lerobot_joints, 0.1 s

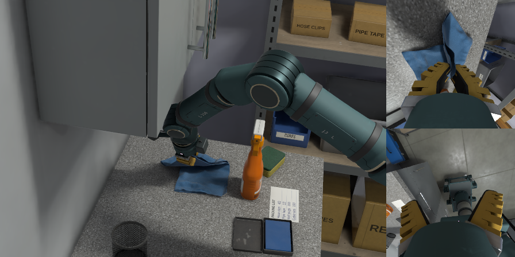R joints -43 37 -9 104 -14 52 44, 459 75 248, 0 0 -100, 0 -100 0, 87. L joints 87 38 17 84 21 38 -10, 282 725 75, 47 -4 -88, 88 -6 47, 1. Torso joints 185. Camera -905 384 1058, 78 22 -59, 31 -95 5
{"right_j1.pos": -42.7, "right_j2.pos": 36.6, "right_j3.pos": -9.4, "right_j4.pos": 103.8, "right_j5.pos": -13.8, "right_j6.pos": 52.3, "right_j7.pos": 44.2, "right_grip.pos": 100, "left_j1.pos": 87.4, "left_j2.pos": 37.8, "left_j3.pos": 16.6, "left_j4.pos": 83.8, "left_j5.pos": 21.4, "left_j6.pos": 38.3, "left_j7.pos": -9.7, "left_grip.pos": 1, "t1.pos": 185.3}

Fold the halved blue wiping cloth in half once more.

{"right_j1.pos": -42.7, "right_j2.pos": 36.6, "right_j3.pos": -9.4, "right_j4.pos": 103.8, "right_j5.pos": -13.8, "right_j6.pos": 52.3, "right_j7.pos": 44.2, "right_grip.pos": 100, "left_j1.pos": 87.4, "left_j2.pos": 37.8, "left_j3.pos": 16.6, "left_j4.pos": 83.8, "left_j5.pos": 21.4, "left_j6.pos": 38.3, "left_j7.pos": -9.7, "left_grip.pos": 1, "t1.pos": 185.3}
